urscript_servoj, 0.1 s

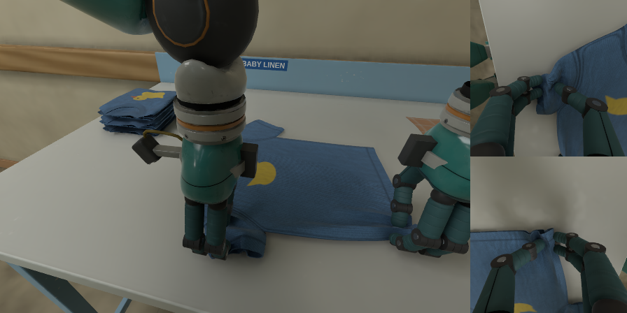R joints 72 51 -76 106 75 -78 -110, 416 -149 816, 0 0 -100, -100 -1 0, 12, tips 0 -15 144, 12 15 145, -12 15 145. L joints 87 44 -95 114 -103 68 91, 354 84 817, 0 0 -100, 100 1 0, 18, tips 0 17 145, 12 -17 146, -12 -17 146. Torso joints 483. Base. Head 14 35. Camera 193 22 1055, 79 20 -58, 25 -97 0
servoj([1.2491, 0.8918, -1.3275, 1.8426, 1.3028, -1.3686, -1.9277]) # right
rq_move(230) # right
set_thumb([0.000, -0.015, 0.144]) # right
set_index([0.012, 0.015, 0.145]) # right
set_middle([-0.012, 0.015, 0.145]) # right
servoj([1.5215, 0.7731, -1.6636, 1.9947, -1.7972, 1.1787, 1.5897]) # left
rq_move(219) # left
set_thumb([0.000, 0.017, 0.145]) # left
set_index([0.012, -0.017, 0.146]) # left
set_middle([-0.012, -0.017, 0.146]) # left
set_torso([0.483])
set_base([0.000, 0.000, 0.0000])
set_head([0.2510, 0.6186])

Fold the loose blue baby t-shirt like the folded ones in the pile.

servoj([1.2480, 0.8908, -1.3285, 1.8400, 1.3040, -1.3683, -1.9297]) # right
rq_move(248) # right
set_thumb([0.000, -0.010, 0.143]) # right
set_index([0.012, 0.011, 0.144]) # right
set_middle([-0.012, 0.011, 0.144]) # right
servoj([1.5213, 0.7726, -1.6647, 1.9936, -1.7990, 1.1786, 1.5900]) # left
rq_move(249) # left
set_thumb([0.000, 0.008, 0.142]) # left
set_index([0.012, -0.010, 0.144]) # left
set_middle([-0.012, -0.011, 0.144]) # left
